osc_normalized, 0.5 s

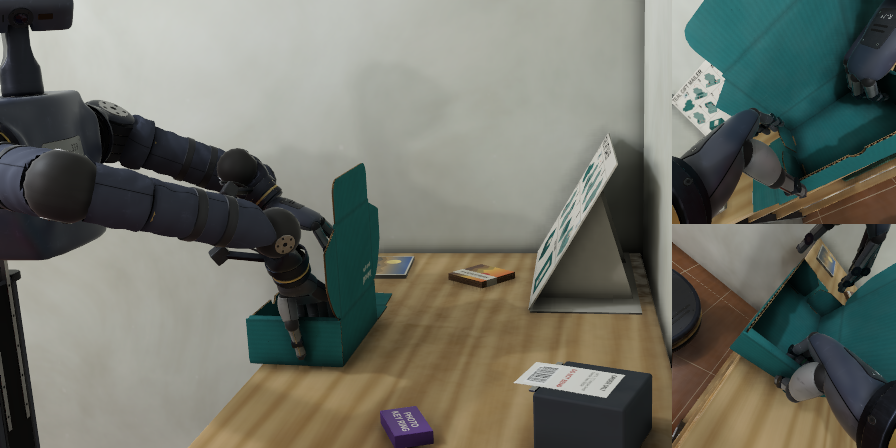R 561 -114 25, 7 -14 -99, 3 99 -14, 3, tips 15 38 123, 21 56 124, 4 57 122, -12 57 120, -27 57 109. L 519 87 102, 12 -1 -99, -99 1 -12, 96, tips 15 10 124, 21 -103 125, 4 -102 125, -13 -104 121, -27 -103 103. Base. Camera 975 -1390 510, -26 94 -21, 97 25 -6

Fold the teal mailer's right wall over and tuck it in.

[0.000, 0.000, 0.000, 0.000, 0.000, 0.000, 1.00, 0.000, 0.000, 0.000, 0.000, 0.000, 0.000, 0.000, 0.000, 0.000, 0.000, 0.000, 0.000, 0.000, 0.000, 0.000, -0.066, -0.189, 0.096, 0.008, -0.052, -0.022, -0.72, 0.002, -0.070, 0.012, -0.002, 0.048, 0.011, 0.000, 0.031, 0.003, 0.001, 0.048, 0.000, -0.001, 0.030, 0.019, 0.000, 0.000, 0.000]
